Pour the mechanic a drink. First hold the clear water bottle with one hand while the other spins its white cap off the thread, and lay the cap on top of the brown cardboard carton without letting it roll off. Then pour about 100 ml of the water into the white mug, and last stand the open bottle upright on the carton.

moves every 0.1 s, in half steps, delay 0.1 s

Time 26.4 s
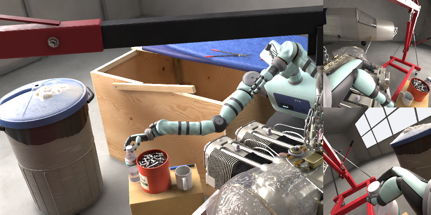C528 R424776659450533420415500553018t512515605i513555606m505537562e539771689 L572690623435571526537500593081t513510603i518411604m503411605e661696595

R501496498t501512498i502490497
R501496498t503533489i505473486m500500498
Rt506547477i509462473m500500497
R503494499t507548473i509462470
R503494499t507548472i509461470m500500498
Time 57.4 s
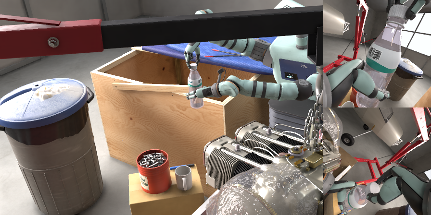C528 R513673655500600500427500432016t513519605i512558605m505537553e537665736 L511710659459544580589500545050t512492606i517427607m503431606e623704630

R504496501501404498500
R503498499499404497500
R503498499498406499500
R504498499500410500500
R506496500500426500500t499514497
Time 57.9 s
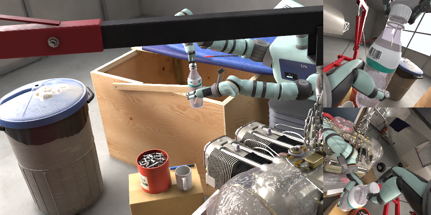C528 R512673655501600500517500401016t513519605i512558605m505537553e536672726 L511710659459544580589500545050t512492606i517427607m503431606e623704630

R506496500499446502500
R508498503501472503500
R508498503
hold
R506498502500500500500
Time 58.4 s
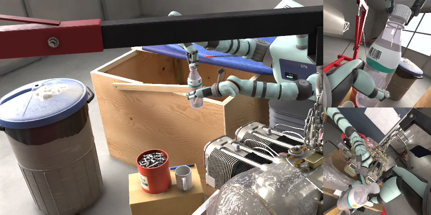C528 R513673655501600500548499413016t512519605i512558605m505537553e540669718 L511710659459544580589500545050t512492606i517427607m503431606e623704630

hold
hold
R506496502 L506496500
R506494502 L506500502
R506492502 L506506502
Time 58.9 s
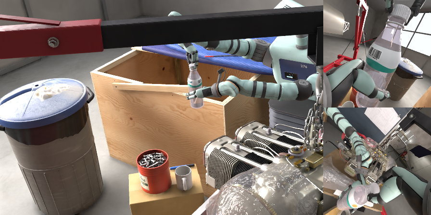C528 R513673655501600500549499413016t512519605i512558605m505537553e540669718 L511710659459544580589500545050t512492606i517427607m503431606e623704630

R506492502 L506508500
R506492502 L506510500
L506510502
R508494503 L506506502
L506502502
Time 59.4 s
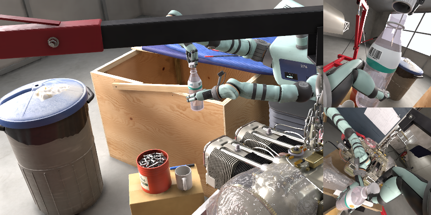C528 R512671655501600500549499413016t512519605i512558605m505537553e541668717 L511713659459544580589500545050t512492606i517427607m503431606e623706630

hold
R506498502
hold
hold
hold
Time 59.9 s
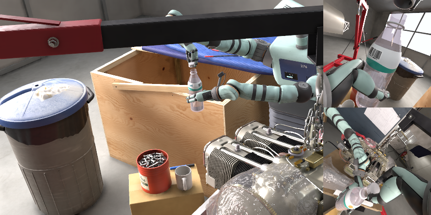C528 R512671655501600500549499413016t512519605i512558605m505537553e542667716 L511714659459544580589500545050t512492606i517427607m503431606e623707630

hold
L508494501
R507498505
hold
R508498503
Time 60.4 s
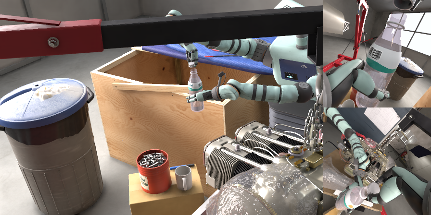C528 R512671655501600500549499413016t512519605i512558605m505537553e541668717 L511714659459544580589500545050t512492606i517427607m503431606e624707629

hold
hold
R502498507502504501500
R495498513502508501500
R485496522500516500500
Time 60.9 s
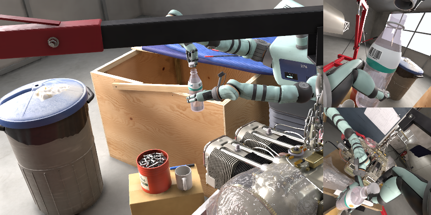C528 R512671656501600501547500412016t512519605i512558605m505537553e541668718 L511714659459544580589500545050t512492606i517427607m503431606e624707629

R474496529500524500500
R467498539499530502500
R463500542497534501500
R463504542497534501500
R465508538496534501500
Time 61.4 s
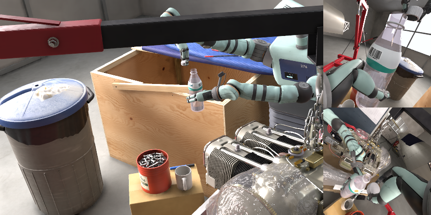C528 R503671664500600500525500403016t512519605i512558605m505537553e537670727 L511714659459544580589500545050t512492606i517427607m503431606e624707629

R471516534493534502500
R474522529490534503500
R477524528489534502500
R478526526489534502500
R478528526489534502500 L508494501
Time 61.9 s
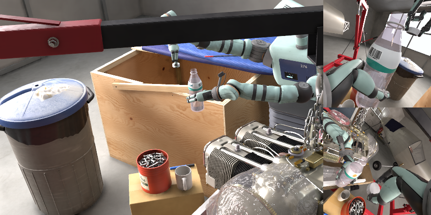C528 R494677672498600493493493401016t512519605i512558605m505537553e531677745 L511714659459544580589500545050t512492606i517427607m503431606e624707629

R480528527489534502500
R480528525488534504500
R478528524488534504500
R478528526489532502500
R480532525490532503500
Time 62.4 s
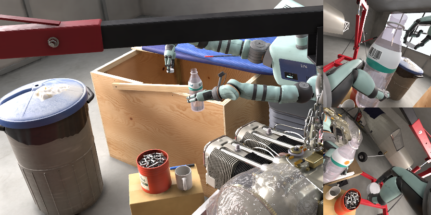C528 R486687680490598483458480411016t512519605i512558605m505537553e532684765 L512714659459544580589500545050t512492606i517427607m503431606e624707629

R484542520490532503500
R490554516492532504500
R497572509495532502500t502514496i502487497
R501586504497532501500
R502594501499530502500
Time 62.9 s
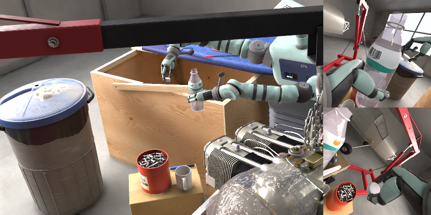C528 R482701684483597480436474428016t512519605i512558605m505537553e535685774 L512714659459544580589500545050t512492606i517427607m503431606e624707629

R504598501499530504500
R504602499499532504500
R504600499499532502500
R504600499499532502500
R504600499497532503500
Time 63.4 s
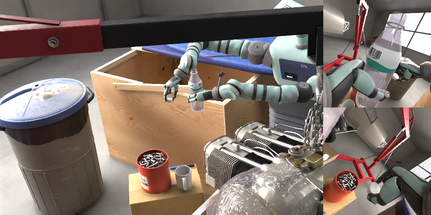C528 R481729684476596485418472450016t512519604i512559605m505537553e534691774 L512714659459544580589500545050t512492606i517427607m503431606e624707629

R505600498499530502500
R507598494500530500500
R514594484501530498500
R520588473499526496500
R529584462501524492500
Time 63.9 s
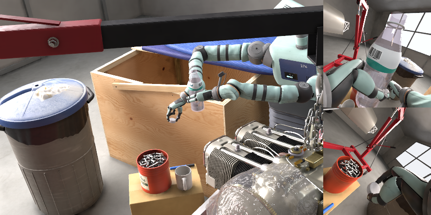C528 R483760681473596493407472478016t512519604i512559605m505537553e529710761 L512714659459544580589500545050t512492606i517427607m503431606e624707629

R534580453502522488500
R538576448501520485500
R539576446501518485500
R538574448501518485500e517552419
R535572451501518485500e522546421
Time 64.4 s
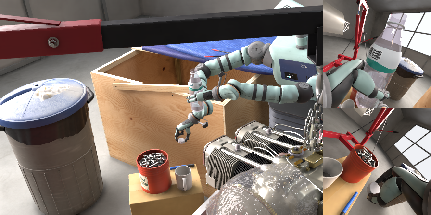C528 R492784668485599499401485497016t512519604i512559605m505537553e531727741 L512714659459544580589500545050t512492606i517427607m503431606e624707629

R528568457500514487500e526544429
R524566464500512487500e528540436
R517558470498510489500
R513546477497508490500
R510530484498506493500
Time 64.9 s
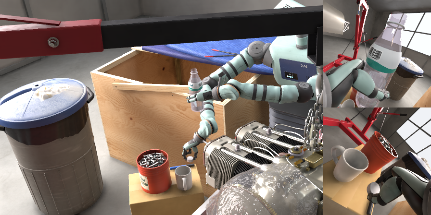C528 R498801658497600500400497509016t512519604i512559605m505537553e536735727 L512714659459544580589500545050t512492606i517427607m503431606e624707629

R508516490
R506504496
R504498501500500500500
hold
hold
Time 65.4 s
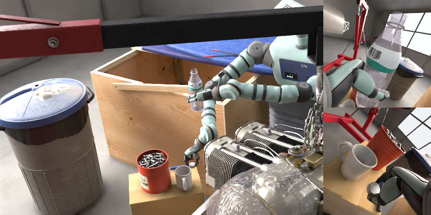C528 R500807656500600500401500512016t512519604i512559605m505537553e539738723 L512714659459544580589500545050t512492606i517427607m503431606e624707629

R502494501
hold
R500494500
R498492499t500513497i502486496
hold
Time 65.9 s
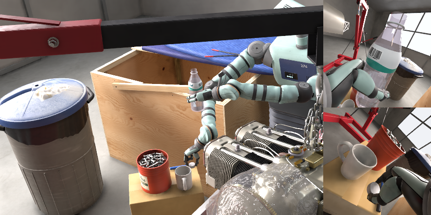C528 R499807656500600500401500512016t512519604i512559605m505537553e539738723 L512714659459544580589500545050t512492606i517427607m503431606e624707629

hold
hold
R502502501
R502512501
R502528501
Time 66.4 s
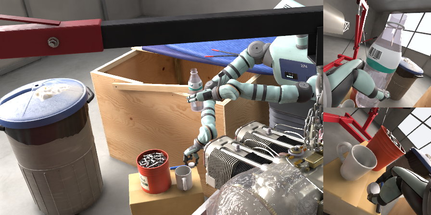C528 R499807655500600500401500512016t512519604i512559605m505537553e539738722 L512714659459544580589500545050t512492606i517427607m503431606e624707629

R500540500
R500538500
R501532503
R503526503
R504518501
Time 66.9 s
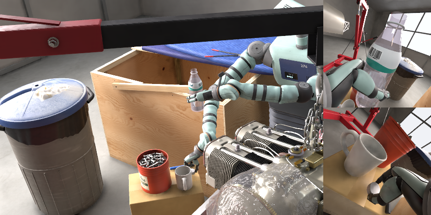C528 R498818655500600500401500512016t512519604i512559605m505537553e543742718 L512714659459544580589500545050t512492606i517427607m503431606e624707629

R502512501
R502508501
hold
R504498501
hold
